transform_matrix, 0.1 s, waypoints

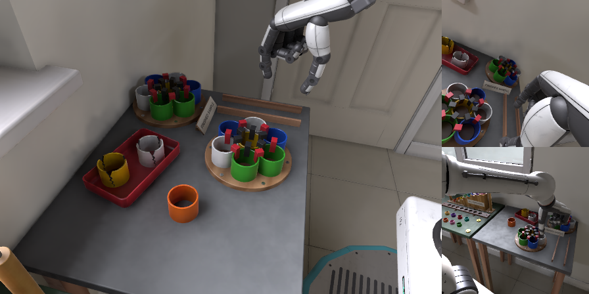R 507 -131 163, 2 0 -100, 97 -26 2, 45, tips 21 21 177, 21 112 178, 9 62 105, -14 57 93, -31 56 84. Base. Camera 432 476 493, 25 -70 -67, -93 -37 5
matrix: 0.259 0.966 0.018 0.507 0.966 -0.259 -0.002 -0.131 0.003 0.018 -1.000 0.163; gripper: 0.045; thumb: 0.021 0.021 0.177; index: 0.021 0.112 0.178; middle: 0.009 0.062 0.105; ring: -0.014 0.057 0.093; little: -0.031 0.056 0.084
base: 0.000 0.000 0.000

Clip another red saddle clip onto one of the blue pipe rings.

matrix: 0.252 0.968 0.013 0.490 0.968 -0.252 -0.004 -0.170 -0.001 0.014 -1.000 0.163; gripper: 0.044; middle: 0.009 0.061 0.105; ring: -0.014 0.057 0.094; little: -0.030 0.056 0.084
